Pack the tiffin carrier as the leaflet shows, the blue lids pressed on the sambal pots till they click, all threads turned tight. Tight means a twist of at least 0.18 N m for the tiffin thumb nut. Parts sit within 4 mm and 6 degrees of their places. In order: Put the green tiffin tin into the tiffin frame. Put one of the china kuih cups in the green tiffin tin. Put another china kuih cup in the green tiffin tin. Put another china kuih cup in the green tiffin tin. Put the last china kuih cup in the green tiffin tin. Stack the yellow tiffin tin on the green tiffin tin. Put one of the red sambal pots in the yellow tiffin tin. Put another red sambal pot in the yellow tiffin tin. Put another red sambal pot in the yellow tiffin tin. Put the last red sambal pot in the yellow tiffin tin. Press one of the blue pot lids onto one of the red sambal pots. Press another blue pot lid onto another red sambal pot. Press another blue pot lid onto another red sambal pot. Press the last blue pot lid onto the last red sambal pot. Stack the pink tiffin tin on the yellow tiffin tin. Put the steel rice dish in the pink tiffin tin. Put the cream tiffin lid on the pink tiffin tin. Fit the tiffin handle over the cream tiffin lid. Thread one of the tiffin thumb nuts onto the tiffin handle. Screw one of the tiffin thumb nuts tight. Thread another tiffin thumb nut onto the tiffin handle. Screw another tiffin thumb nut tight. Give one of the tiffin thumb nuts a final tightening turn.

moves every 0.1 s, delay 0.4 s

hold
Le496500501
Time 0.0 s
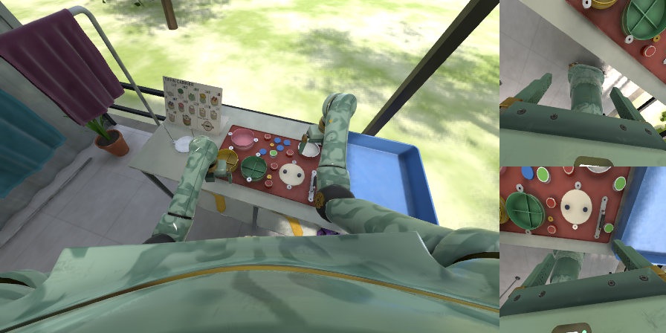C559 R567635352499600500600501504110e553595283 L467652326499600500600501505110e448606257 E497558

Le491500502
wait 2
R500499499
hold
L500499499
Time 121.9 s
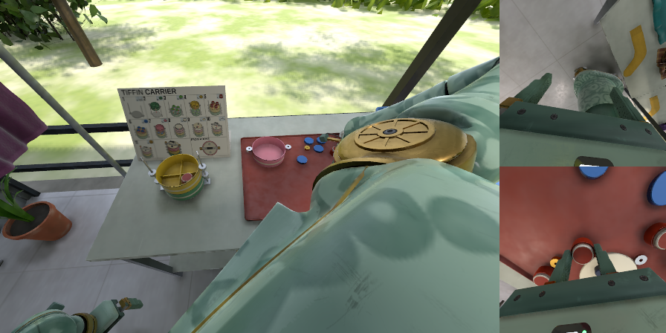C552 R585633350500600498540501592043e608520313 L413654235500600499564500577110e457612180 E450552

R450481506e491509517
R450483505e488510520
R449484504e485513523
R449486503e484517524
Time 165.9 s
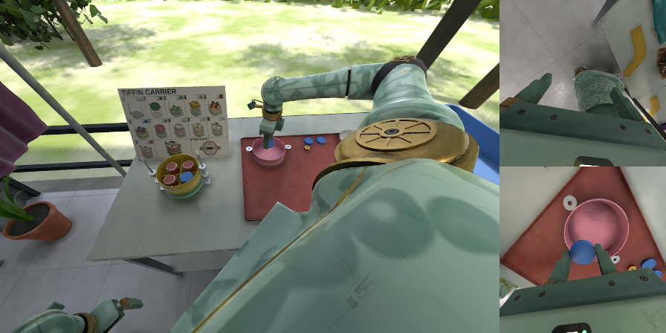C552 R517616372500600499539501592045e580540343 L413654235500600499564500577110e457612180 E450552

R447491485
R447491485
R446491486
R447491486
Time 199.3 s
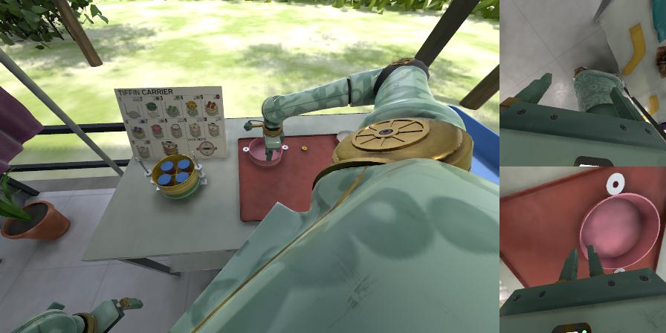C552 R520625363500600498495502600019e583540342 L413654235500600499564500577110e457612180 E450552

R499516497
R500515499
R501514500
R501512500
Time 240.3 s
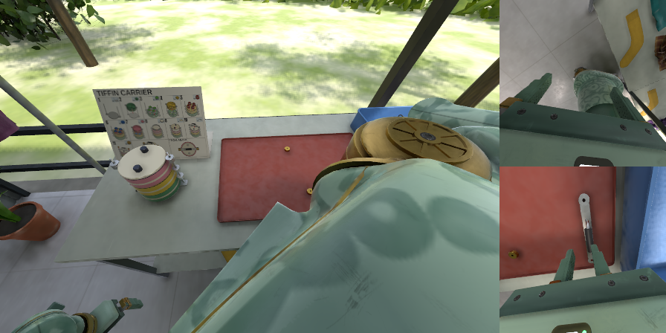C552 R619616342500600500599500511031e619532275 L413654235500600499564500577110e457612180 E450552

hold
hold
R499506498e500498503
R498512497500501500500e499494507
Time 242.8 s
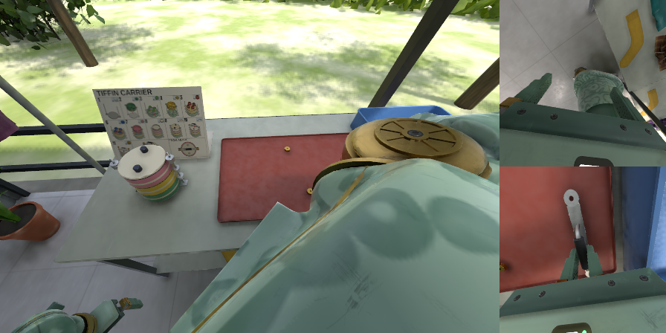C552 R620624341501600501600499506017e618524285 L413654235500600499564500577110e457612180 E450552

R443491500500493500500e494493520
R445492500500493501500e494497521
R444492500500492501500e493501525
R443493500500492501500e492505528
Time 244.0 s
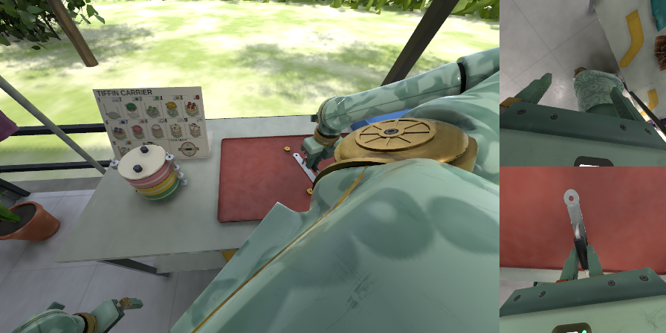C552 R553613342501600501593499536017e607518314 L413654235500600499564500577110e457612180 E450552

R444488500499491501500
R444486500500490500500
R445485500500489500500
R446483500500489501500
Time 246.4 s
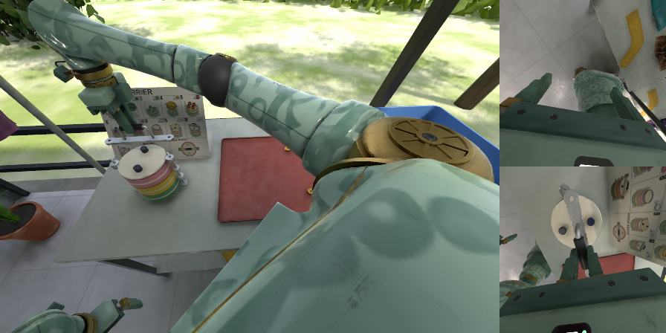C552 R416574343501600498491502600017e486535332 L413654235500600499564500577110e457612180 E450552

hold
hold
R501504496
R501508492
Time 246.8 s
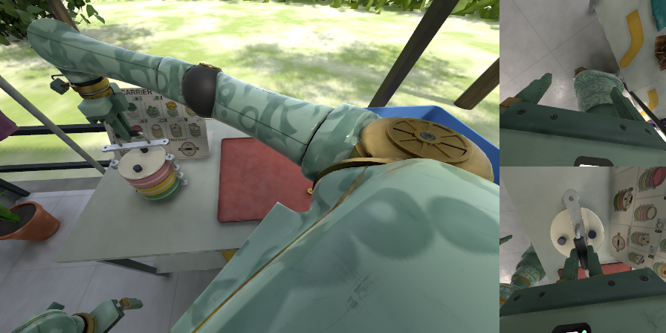C552 R412580343500600498485501599017e481537327 L413654235500600499564500577110e457612180 E450552

R502510489500500501500
R502508490
R501506494500500500500
R500503497
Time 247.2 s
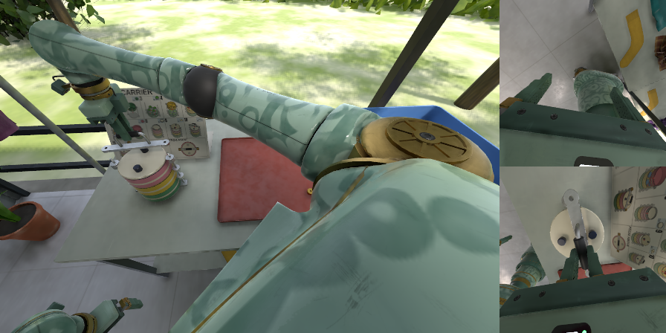C552 R412581343500600499485501599017e482538328 L413654235500600499564500577110e457612180 E450552

R500503499
R501504500
R501505500
R500504500
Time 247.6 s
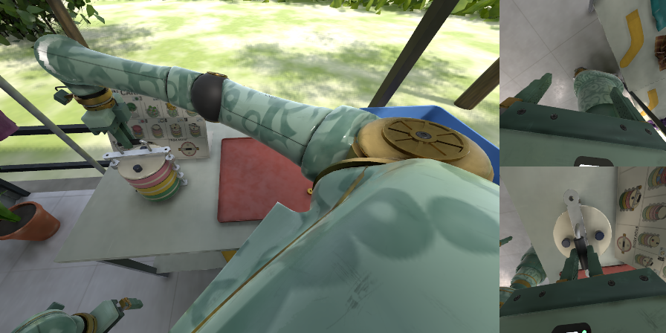C552 R412585339499600499485501599017e483541329 L413654235500600499564500577110e457612180 E450552

R500502500
R500500499
hold
hold
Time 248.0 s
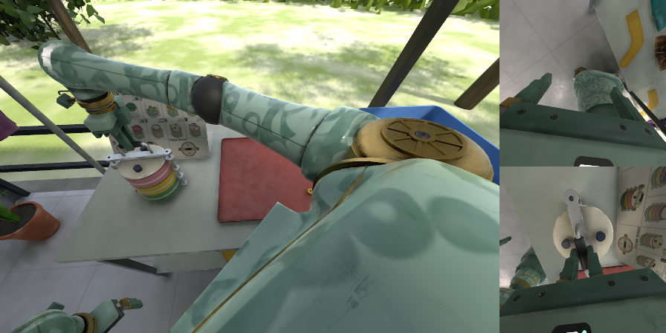C552 R412587339500600499485501599017e483542329 L413654235500600499564500577110e457612180 E450552

R501502500
R501505500
R501508500
R500509500
hold
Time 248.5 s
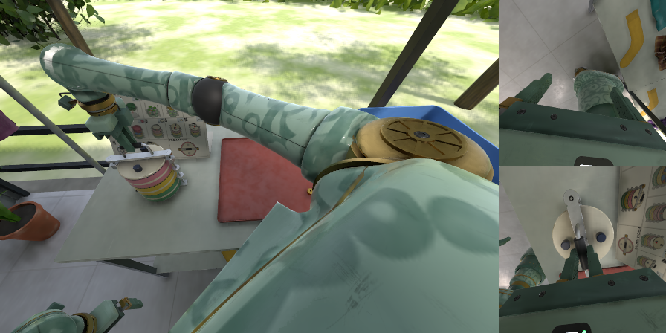C552 R412588339500600499485501599017e483543329 L413654235500600499564500577110e457612180 E450552

R500501499
hold
hold
R501500500500500500513
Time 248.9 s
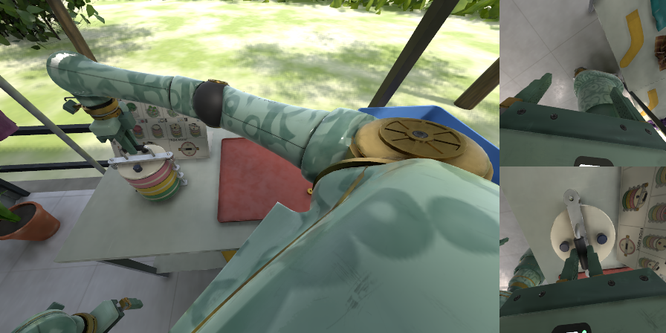C552 R412591339500600499485501599017e484545329 L413654235500600499564500577110e457612180 E450552

hold
hold
R500499499
hold
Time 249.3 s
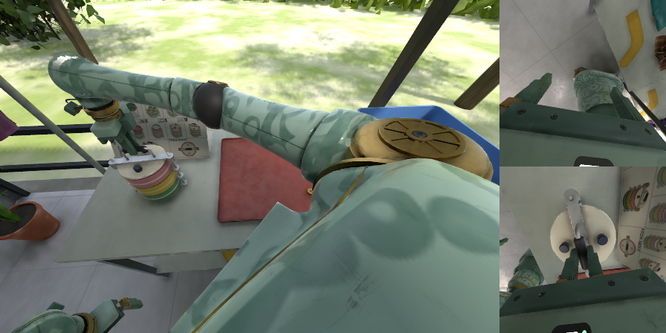C552 R412592339500600499485501599022e484545329 L413654235500600499564500577110e457612180 E450552

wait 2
R500487500
R502476500
R509474502500497500500
R518479506500494500500
R531486512500489500500
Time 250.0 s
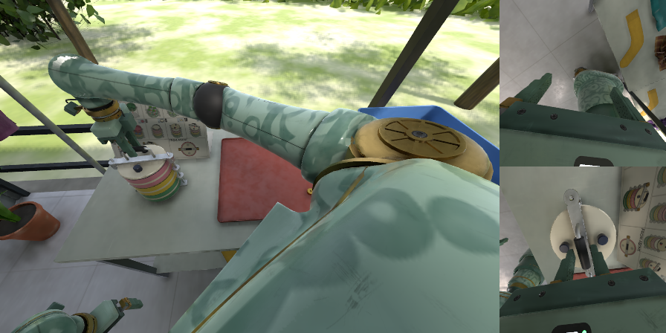C552 R412592339500600499485501599030e484545329 L413654235500600499564500577110e457612180 E450552

R543493517500484500500
R551498519500482499500
R553501519500481499500e548512526
R552504518500481499500e548514521
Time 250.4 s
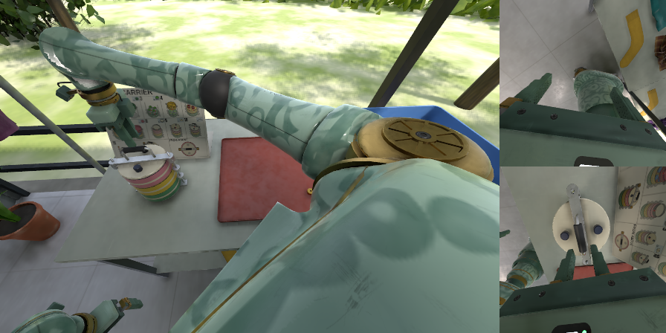C552 R417581341499600499479501598030e487541333 L413654235500600499564500577110e457612180 E450552

R552506519500481499500
R553509519500481499500
R552510519500481499508
R552512519500481499500
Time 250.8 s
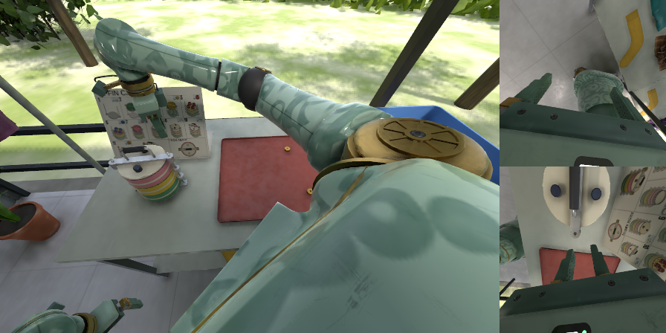C552 R438581349499600499454500589030e506545345 L413654235500600499564500577110e457612180 E450552

R552514519500481499500e548515501
R551515518500481499500e546516497
R550516518501482499500
R550518518501482499500
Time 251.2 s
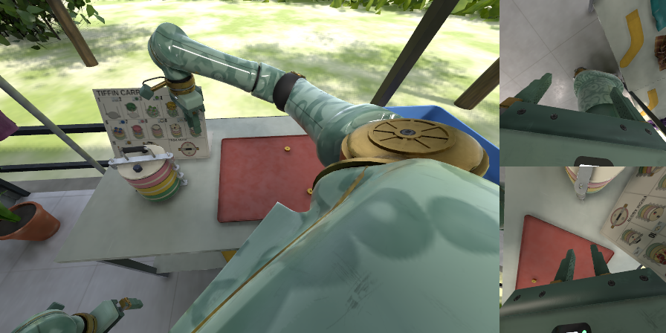C552 R460584357499600500431500572038e527550352 L413654235500600499564500577110e457612180 E450552

R549519517500482499500
R548520518500481499500
R547521517501481499500
R547522517501482499500e536502486
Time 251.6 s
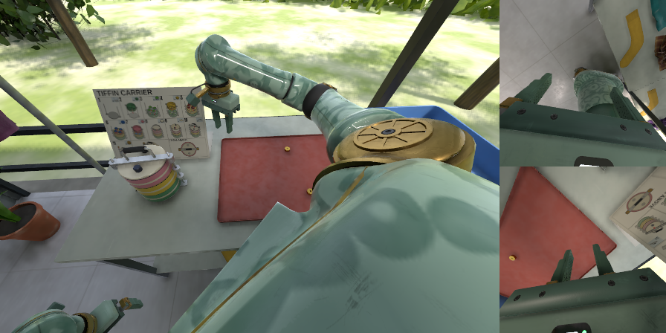C552 R481591365499600500414499551038e548556351 L413654235500600499564500577110e457612180 E450552

R547523517500481499500e535500485
R547524517500481499500e532497485
R546525517501481499500
R545526516501481499500
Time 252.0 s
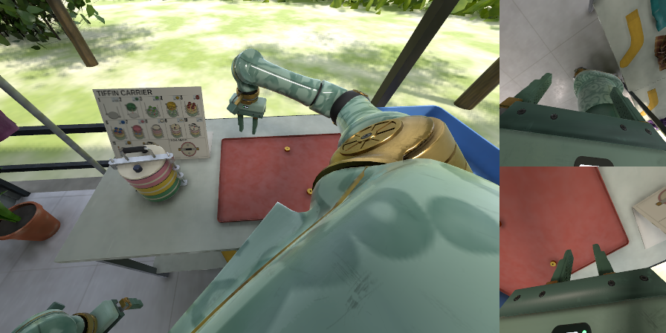C552 R502600372499600500403499526038e566558346 L413654235500600499564500577110e457612180 E450552

R544528516500480499500e518509484
R543529516500481499500
R542531515501482499500
R537530512501484499500
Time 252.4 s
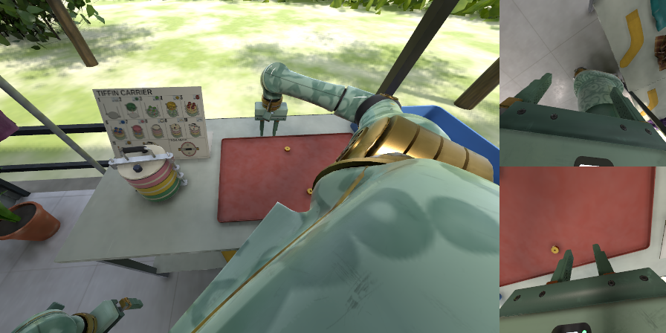C552 R522611380499600500400499498038e580557339 L413654235500600499564500577110e457612180 E450552

R528528509500488499500
R516526505500493499500
R504521501
R500513499
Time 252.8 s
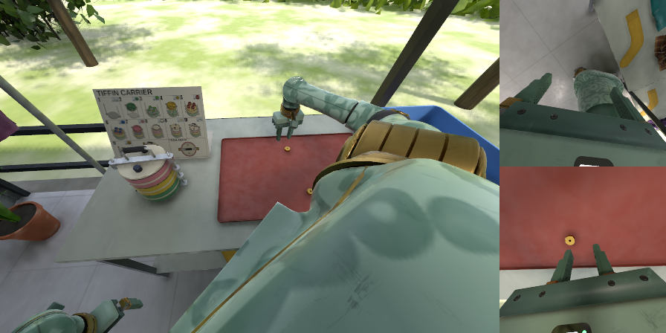C552 R540623387499600500404499472038e587563332 L413654235500600499564500577110e457612180 E450552

hold
hold
hold
hold
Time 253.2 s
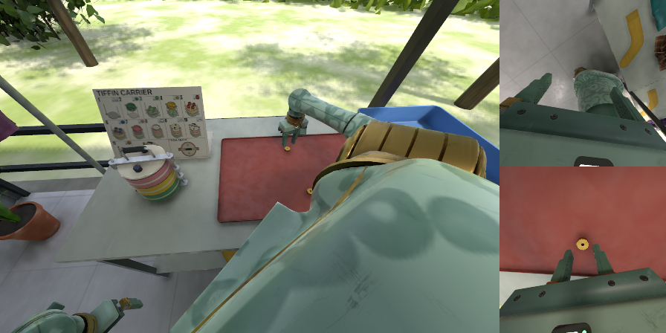C552 R546633388500600500407500463038e586570329 L413654235500600499564500577110e457612180 E450552

R499500500
hold
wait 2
R501506499
R502513499
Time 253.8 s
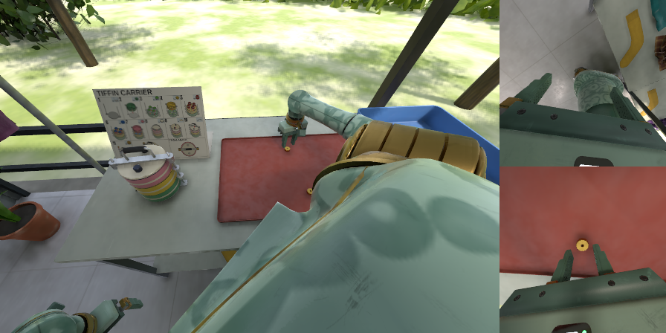C552 R546634389500600500407500463038e586570329 L413654235500600499564500577110e457612180 E450552

R501516499
R500515500e494511497
R500509500e496508497
hold
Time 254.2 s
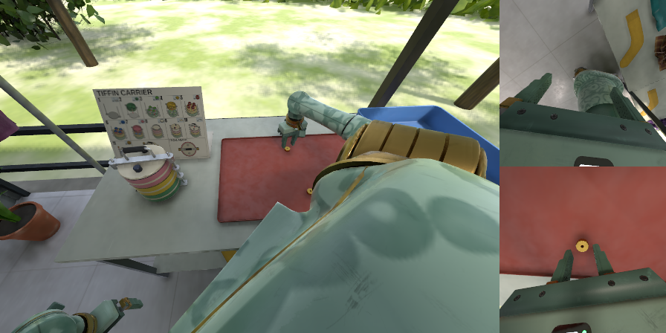C552 R546636389500600500407500463038e585571329 L413654235500600499564500577110e457612180 E450552

R500499499
R500499499500500500481
hold
hold
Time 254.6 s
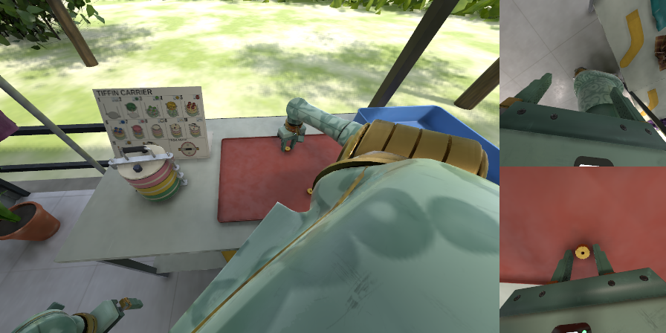C552 R546641388500600500407500463038e583575327 L413654235500600499564500577110e457612180 E450552

hold
hold
R500500500500500500494
hold
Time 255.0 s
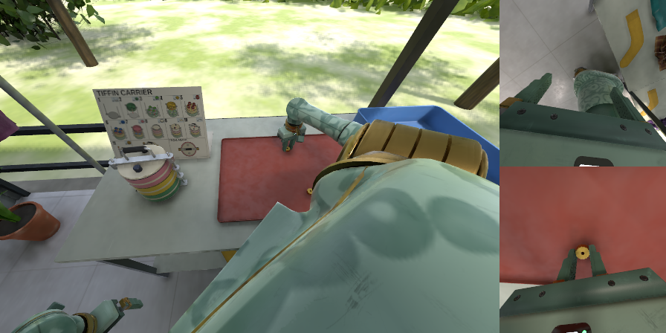C552 R546641388500600500407500463024e584575327 L413654235500600499564500577110e457612180 E450552

hold
R498491498500498500500
R495480497500496500500
R489469494500492499500
R482463491500487500500
R478459489499484500500
R476456488499482500500e502477512
R475457487499482500500e499478512
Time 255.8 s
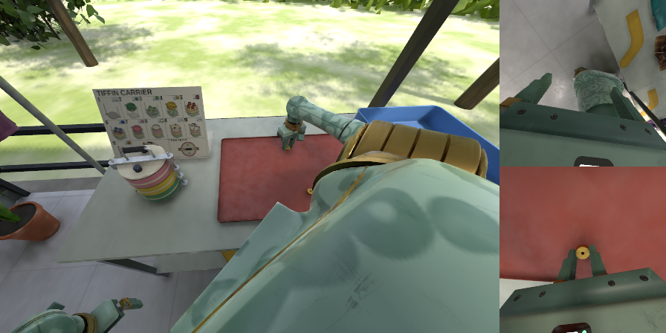C552 R545637388500600501408500461024e585573328 L413654235500600499564500577110e457612180 E450552

R473457486499481500500
R471458485499481500500
R469460484499481500500
R468463483499482501500
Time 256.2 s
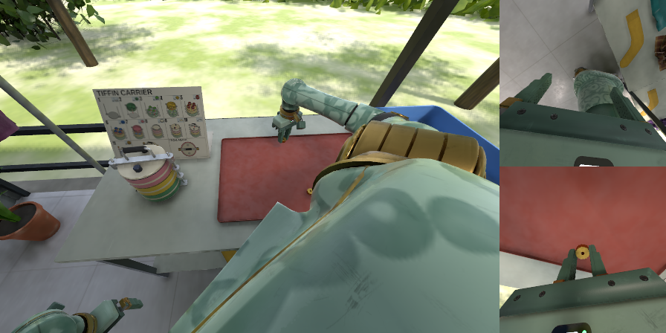C552 R536620384500600501419501441024e587563332 L413654235500600499564500577110e457612180 E450552

R466464481500482501500
R464466480500482500500
R461468480499482500500
R459471480499482500500
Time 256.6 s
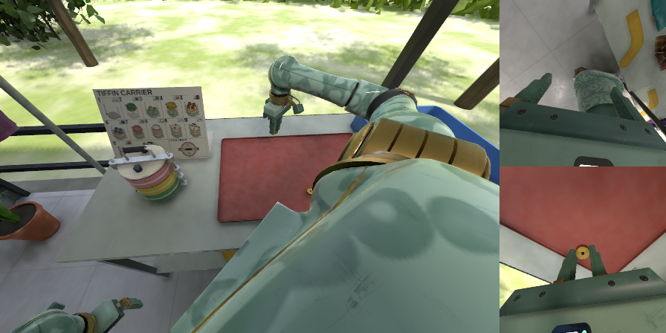C552 R524603378501600500438501421024e585552338 L413654235500600499564500577110e457612180 E450552

R459475479500482500500e463497516
R459478478500482501500e464489515
R460482478500482501500e466486513
R461488479499482501500e467488510
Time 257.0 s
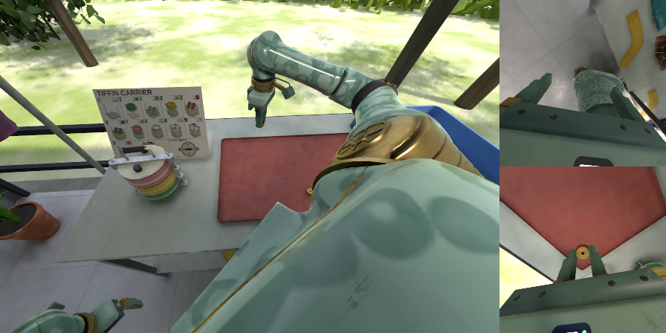C552 R509588369500600500462500408024e574551345 L413654235500600499564500577110e457612180 E450552

R461493480499481501500e466490508
R461497481500481501500e465496505
R463502481500482501500e466500503
R463505481500482501500e466502501
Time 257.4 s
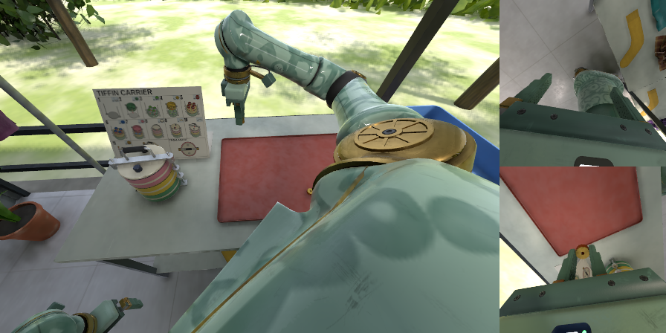C552 R491579360500600500488500401024e559548351 L413654235500600499564500577110e457612180 E450552

R463508481500482501500e463508498
R467511483500484501500
R474514486500487500500
R485517492500492500500
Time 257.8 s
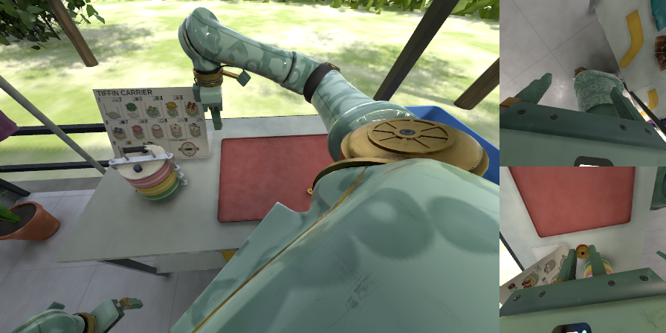C552 R475578352500600499516499401024e544546354 L413654235500600499564500577110e457612180 E450552

R495517497
R500512500
hold
hold
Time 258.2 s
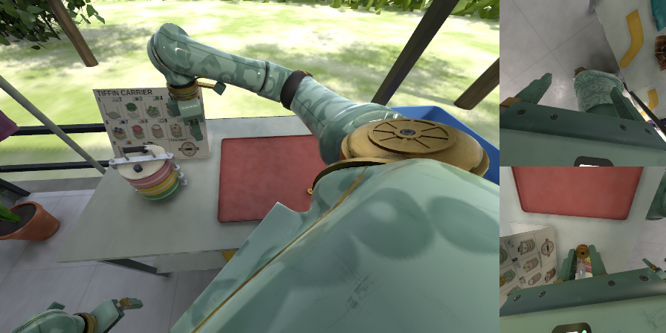C552 R461583345500600499539499408024e530550352 L413654235500600499564500577110e457612180 E450552

hold
hold
hold
R501499499
